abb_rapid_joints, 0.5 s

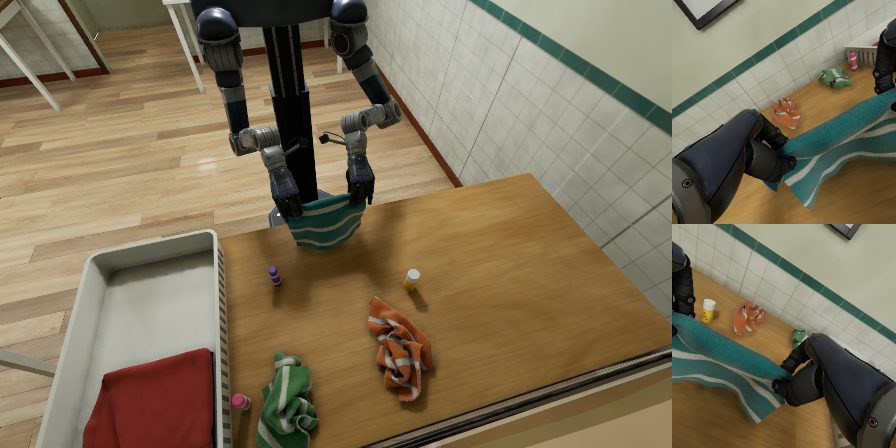R joints 8 18 -25 105 -1 -67 22, 551 -86 1006, 27 17 -95, 96 0 28, 5, tips 17 32 124, 17 53 125, 7 51 127, -13 48 122, -28 87 110. L joints 41 36 -74 104 7 -66 47, 552 89 1006, 27 -17 -95, -96 0 -28, 7, tips 17 -31 124, 21 -53 126, 3 -52 127, -13 -48 123, -27 -88 110. Torso joints 670. Base. Camera 1154 -122 1733, -58 15 -80, 26 96 -1
T_ROB_R: MoveAbsJ [7.6,17.8,-25.3,104.7,-1.3,-67.2,22.4], vmax, fine, tool0;
T_ROB_R: g_MoveTo 4.7;
T_ROB_R: Set_thumb [17.0,32.5,123.7];
T_ROB_R: Set_index [17.2,53.3,125.3];
T_ROB_R: Set_middle [6.5,51.0,127.3];
T_ROB_R: Set_ring [-12.8,47.8,121.8];
T_ROB_R: Set_little [-28.0,87.4,109.8];
T_ROB_L: MoveAbsJ [41.4,36.2,-73.6,104.5,7.5,-65.7,47.0], vmax, fine, tool0;
T_ROB_L: g_MoveTo 6.6;
T_ROB_L: Set_thumb [17.0,-31.1,123.9];
T_ROB_L: Set_index [20.9,-53.2,126.5];
T_ROB_L: Set_middle [3.3,-52.2,126.8];
T_ROB_L: Set_ring [-12.6,-48.1,122.7];
T_ROB_L: Set_little [-27.2,-88.1,109.5];
Set_torso [670.2];
Set_base [0.0,0.0,0.0];

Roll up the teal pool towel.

T_ROB_R: MoveAbsJ [7.3,9.1,-26.5,119.1,-6.3,-70.5,21.9], vmax, fine, tool0;
T_ROB_R: g_MoveTo 0.0;
T_ROB_R: Set_thumb [19.0,62.5,111.7];
T_ROB_R: Set_index [19.2,37.6,118.1];
T_ROB_R: Set_middle [5.0,38.7,120.1];
T_ROB_R: Set_ring [-12.6,47.8,121.6];
T_ROB_R: Set_little [-27.2,88.9,109.7];
T_ROB_L: MoveAbsJ [49.7,29.9,-80.5,119.0,1.0,-72.2,45.8], vmax, fine, tool0;
T_ROB_L: g_MoveTo 0.0;
T_ROB_L: Set_thumb [18.8,-61.8,111.1];
T_ROB_L: Set_index [18.4,-30.3,116.2];
T_ROB_L: Set_middle [5.1,-40.6,120.4];
T_ROB_L: Set_ring [-12.2,-46.4,121.9];
T_ROB_L: Set_little [-27.0,-89.4,109.5];
